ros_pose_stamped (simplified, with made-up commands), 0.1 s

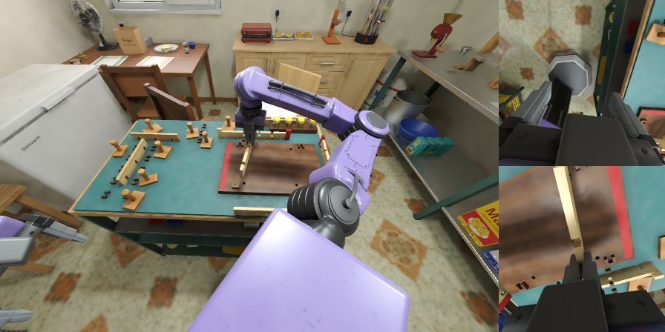R 372 -427 135, -1 0 -100, 90 43 -1, 9. L 370 110 251, 0 0 -100, 48 -88 0, 94. Base. Head -52 52. Camera 96 -60 563, 38 -49 -78, -79 -61 0
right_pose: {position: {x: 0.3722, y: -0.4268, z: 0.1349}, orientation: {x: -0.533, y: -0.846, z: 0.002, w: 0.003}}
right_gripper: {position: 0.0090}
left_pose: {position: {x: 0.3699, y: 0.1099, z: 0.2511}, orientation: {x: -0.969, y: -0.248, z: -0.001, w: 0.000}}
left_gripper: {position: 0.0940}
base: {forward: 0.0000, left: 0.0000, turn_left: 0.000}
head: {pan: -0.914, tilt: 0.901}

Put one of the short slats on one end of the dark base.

right_pose: {position: {x: 0.4134, y: -0.4084, z: 0.0995}, orientation: {x: -0.463, y: -0.886, z: 0.000, w: -0.002}}
right_gripper: {position: 0.0004}
left_pose: {position: {x: 0.3702, y: 0.1100, z: 0.2510}, orientation: {x: -0.969, y: -0.248, z: 0.000, w: 0.000}}
